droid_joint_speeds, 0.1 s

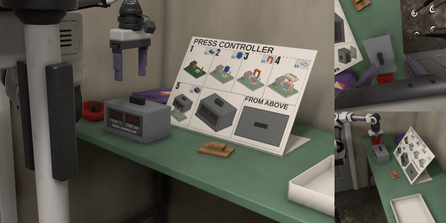R joints -80 109 62 122 60 102 43, 580 81 185, 2 0 -100, -100 5 -2, 81. Torso joints 504. Base. Camera -272 -638 394, 79 55 -27, 58 -81 4

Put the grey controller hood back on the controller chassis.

[-0.23, -0.02, -0.32, 0.30, -0.29, 0.06, -0.18, 0.00, 0.000, 0.000, 0.000, 0.00]
